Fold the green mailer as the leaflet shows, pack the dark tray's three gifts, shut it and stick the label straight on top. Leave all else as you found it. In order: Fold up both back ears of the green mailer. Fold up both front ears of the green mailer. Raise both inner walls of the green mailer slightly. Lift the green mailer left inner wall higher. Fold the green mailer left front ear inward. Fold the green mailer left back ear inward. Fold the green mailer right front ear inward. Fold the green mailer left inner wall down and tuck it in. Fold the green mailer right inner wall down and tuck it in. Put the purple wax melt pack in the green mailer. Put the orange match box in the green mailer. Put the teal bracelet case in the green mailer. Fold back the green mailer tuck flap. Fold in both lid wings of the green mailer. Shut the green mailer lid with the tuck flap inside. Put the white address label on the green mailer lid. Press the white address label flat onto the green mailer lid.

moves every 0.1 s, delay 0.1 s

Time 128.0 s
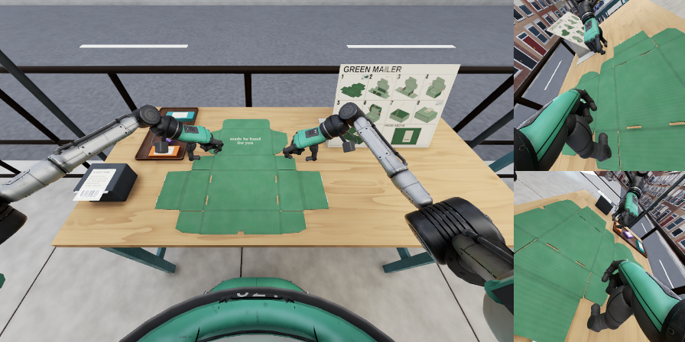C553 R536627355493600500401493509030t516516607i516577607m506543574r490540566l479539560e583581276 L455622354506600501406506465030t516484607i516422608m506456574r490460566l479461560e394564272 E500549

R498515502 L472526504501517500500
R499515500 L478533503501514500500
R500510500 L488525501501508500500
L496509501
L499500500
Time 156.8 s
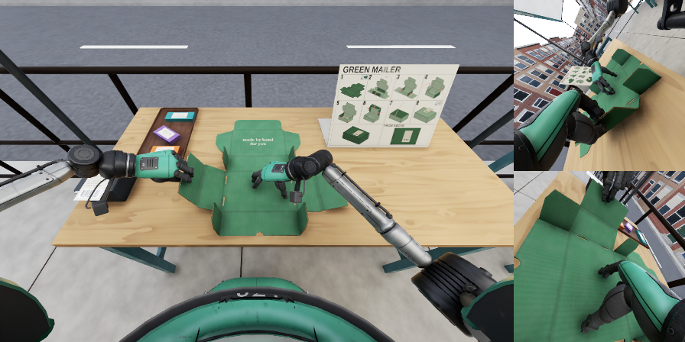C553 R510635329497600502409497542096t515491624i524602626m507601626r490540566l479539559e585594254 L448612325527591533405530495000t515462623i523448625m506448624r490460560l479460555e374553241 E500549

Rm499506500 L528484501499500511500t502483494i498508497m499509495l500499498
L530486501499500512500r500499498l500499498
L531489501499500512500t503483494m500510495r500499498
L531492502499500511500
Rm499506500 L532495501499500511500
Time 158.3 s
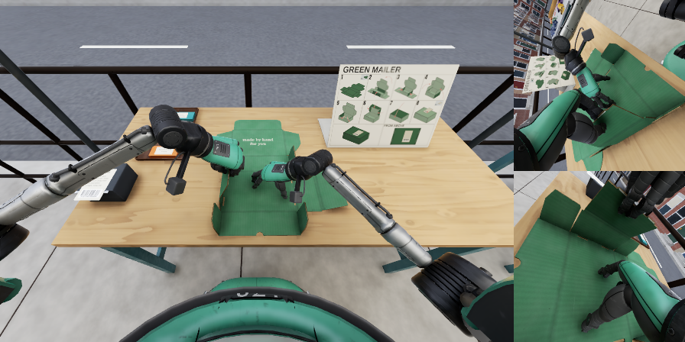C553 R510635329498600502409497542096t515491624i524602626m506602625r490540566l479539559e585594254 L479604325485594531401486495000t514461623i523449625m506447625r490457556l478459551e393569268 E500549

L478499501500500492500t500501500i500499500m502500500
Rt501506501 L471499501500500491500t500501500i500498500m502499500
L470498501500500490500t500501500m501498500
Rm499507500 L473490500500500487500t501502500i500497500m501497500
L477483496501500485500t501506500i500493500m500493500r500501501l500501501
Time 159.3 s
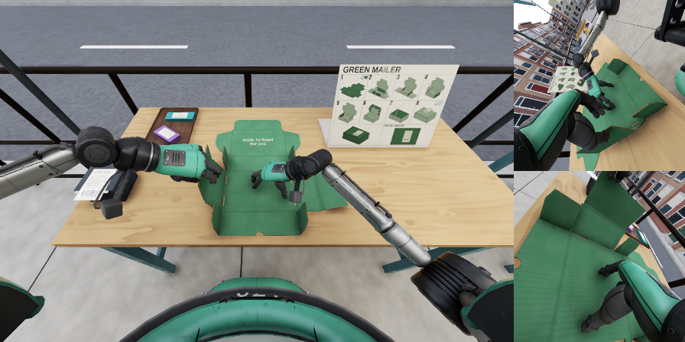C553 R510635329498600502409498542096t515491624i524602626m506606625r490540566l479539559e585594255 L465599313508594532401510495033t514478625i523431625m507429625r490459560l478460555e374551245 E500549

L511520465492505505500t501501500r500501504
Rm500500501 L507530477496502504500t501499499r500500502
Rt501506502 L504537488502499503500
Rt500508502i500499500m500496501r500500499l500500499 L502526496t500499500r500500501
Rt500512503i500497501m500494501r500500497l500500497 L501510499502499500500
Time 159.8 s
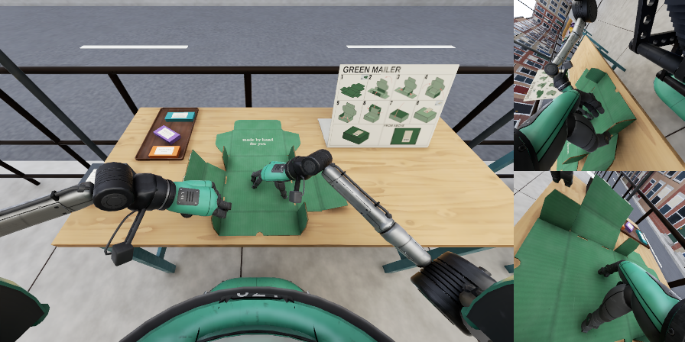C553 R510635329498600502409497542096t515491624i524602626m506605625r490540566l479539559e585594255 L469612297501596527400501499036t515479624i523428625m506428625r490459565l478461559e374554243 E500549

Rt500514503i500496501m500493501l501500497
Rr500500497
R502511499t500512503i500498500r500500497l501501498 L499501502t500497500i500501500m500503500
Rt500511502i500499500m500494501r500500497l500500498 L499506502t500495500i500504500m500505500
Rt500509502m500495501r500500497l500500498 L499512502500499501500t500495500
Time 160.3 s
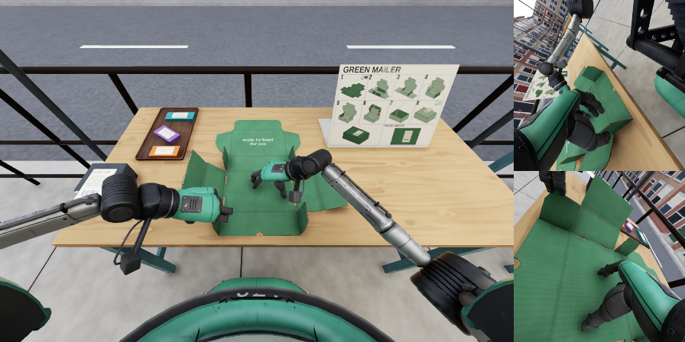C553 R510635329498600502409497542095t515491624i524599626m506605625r490540562l479540556e585594255 L470615296501596529400501498035t515478625i523428625m506428625r490460566l478461559e375554242 E500549

Rt500507502i500501500r500500497l500500498 L500515501501499501500t500495500i500503500m500505500
Rt500506502m500496501r500501498 L500515501t500495500i500504500m500505500
Rt500504501i500501500m500497501 L500515501t500495500m500505500
Rr499501501l500500501 L500513501501499500500t500496500i500504500m500505500
Rr499501502l500500502 L500509501t500496500i500504500m500505500
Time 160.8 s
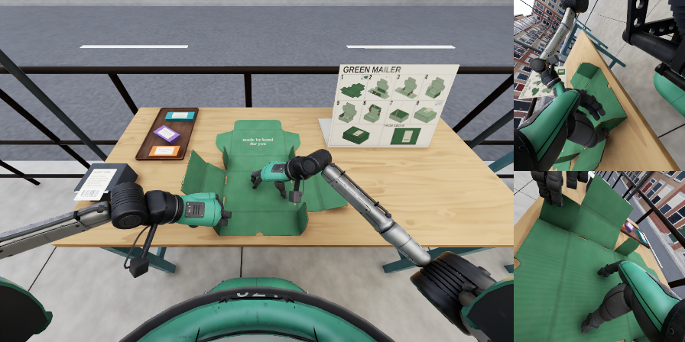C553 R510635329498600502409497542096t515491624i524600626m506605624r491540559l479540553e585594255 L469622296499595530400500497020t515471625i523434625m506436625r490460566l478461559e376558241 E500549

Rt500506502m500496501 Lt500495500m500505500
R502511499t500507502 Lt500495500i500504500m500505500
Rt500509502i500499500m500495501r500501499l500500499 Lt500495500i500504500m500505500
Rr500501498l500501498 Lt499495500i500504500m500505500
Rt500508502 L500500501t499495500i500504500m500505500
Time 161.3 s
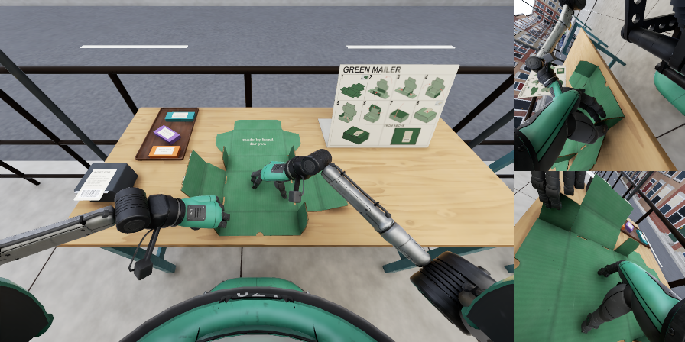C553 R510635329498600502409497542096t515491624i524600626m506604624r490541561l478540555e585594255 L469624296499595531400500496007t516464625i523440625m506444625r490460566l478461559e376558241 E500549

Rt500507502i499500500m500496501 Lt500495500i500504500m500504500
Rt500505502i500501500 L500499502t500500499i500504500m500500499
Rt500504501m500497501r500499501l501499501 L501495510496500500500t500500499i500504500
Rt500505501r500499502l501499502 L502491517493500500500i500504500
Rt501507502m500496502 L503490522491500500500t500495499i500500499m500502500
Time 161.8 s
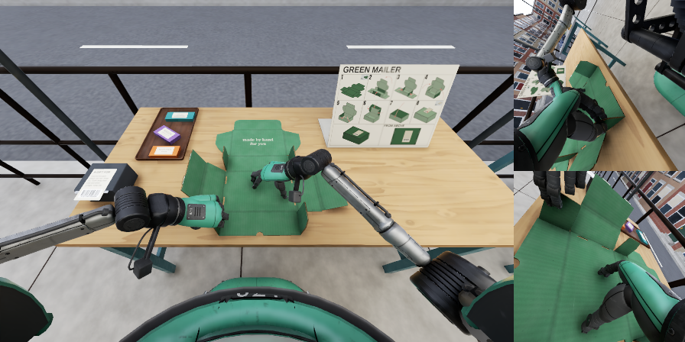C553 R510635329498600502409498542096t514490624i524600626m506604624r490542559l478541553e585594255 L469623298499596529400500496002t515462625i524446625m507446625r490460566l478461559e376559242 E500549

Rt501506502 L502492523491500500500t501490498i499501499m499504499r500500499l500500499
Rt500505502 L502494524491500500500t501485495i499503498m499506497r500500497l501500497
Rm500496501 L502496525491500500500i499505498m499508496
Rt500509502i500498500m500494501 L502499526491500500500i499506498r500500497l501499497
Rt500510502r500501498l500501498 L501502526491500499500t499488496r500500497l501499497
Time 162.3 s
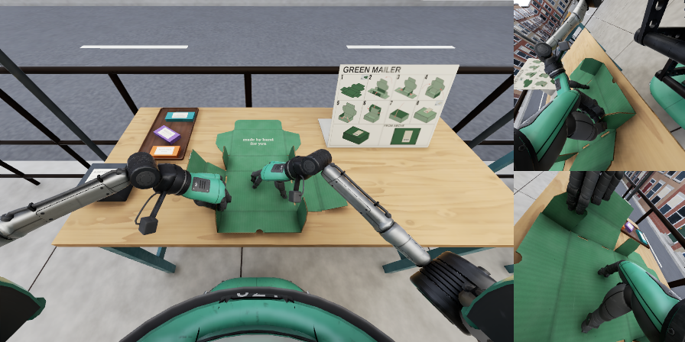C553 R510635329498600502409497542096t515491624i524600626m505605625r490541561l479540555e585594255 L471619308499599513400500496000t516459624i523446625m506445626r490460564l479461557e382566251 E500549

Rr500501497 L501505526492500499500m499509496
Rt500507502i500499500m502495501 L500509525492499500500r500500497l500500498
Rt500504502i500500501m502495501 L499513524491499500500
Rt500503501i500501500m502496501r500500501 L499515523491500500500i499504498m500509495r500499497l500500498
Rt501503501r500499502l501499501 L499518521491500500500
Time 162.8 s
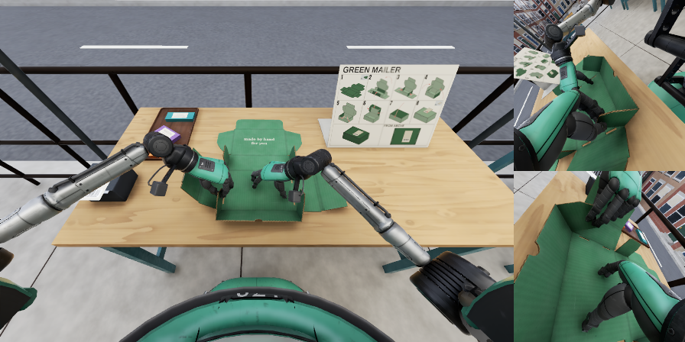C553 R510635329498600502409498542095t514492624i524600626m505605624r490542558l478541553e585594255 L471621319501600497400501496000t515460624i523447625m506446626r490460560l479460554e390572261 E500549

Rt501502501i500501500m501498501r500499503l501499502 L499519517492500501500
Ri500502500r500499503l500499503 L499514511495500501500i499503499r500499498l500499499
Rt501502500
Rt500503501r500500502l500500502 L499505501
Rt500504501i501500500m501497501r500500501
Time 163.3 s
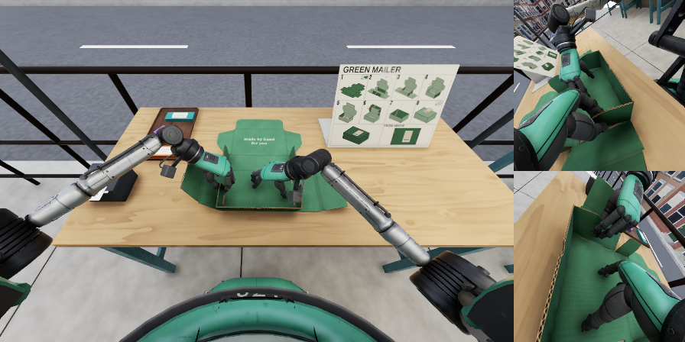C553 R510635329498600502409498542096t515491624i523601626m505604624r490541562l478540556e585594255 L471627325501599486400500497000t515460624i523447624m507446625r490458557l478459552e397575268 E500549

Rt501503501i500501500m501498501 Lt501491497i500502500m499507497r500499499l500499500
L499500497502499500500t500497499i500501500m500502499r500499500
L498495493503499500500t500501500i500499500m500499500r500501500l500501500
Rt500502500r500500501 L498492490t500501500m500499500r500501500l500501500
Rl501499501 L499490490501500501500t500502500i500498500m500498500e489492495
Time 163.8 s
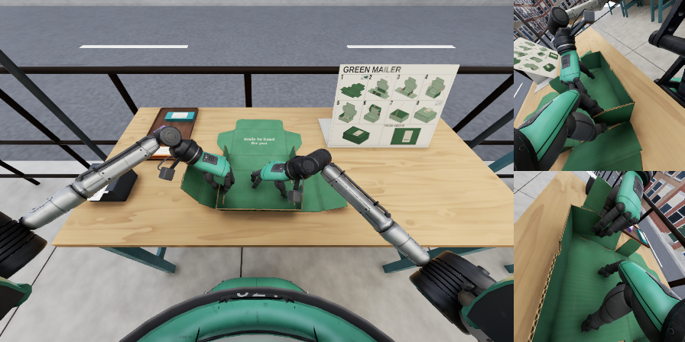C553 R510635329498600502409498542096t515491624i524601626m505604624r490541563l478540557e585594255 L471625323501599489400501496000t514461625i523446625m507445626r490458556l478459551e395574266 E500549

L499478494t500502500i500497500m500497500
Rr500500501 L500465501t500506500i500494500m500494500r500500502l501500501
L500465514502500500500t500511500i500488501m500489500r500501504
L499476527504500500500t501514500i500484501m500486500r499499505l501501505
Rt501502501 L500488538505500500500i500489501r500501506l500501504
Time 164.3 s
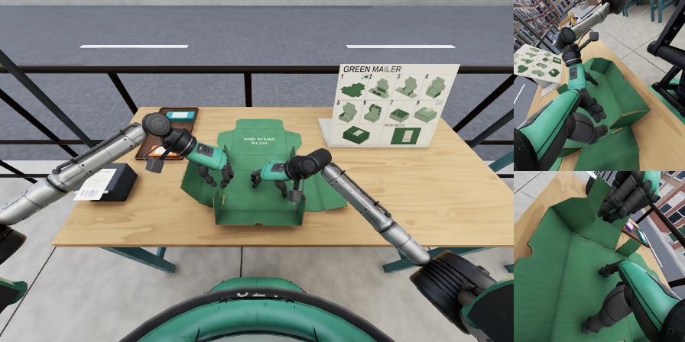C553 R510635329498600502409498542096t514490623i523601626m505604624r490541564l479539558e585594255 L470612323500600491400500496014t514467625i523439625m507439626r490459558l478460552e392569267 E500549

L500496543506500500500i500495500
Rl500500501 L500501545506500501500r500501503l500500502
L500501545507500501500r500500502
L500501545507500500500r500500502l500500502
L499502544507500500500
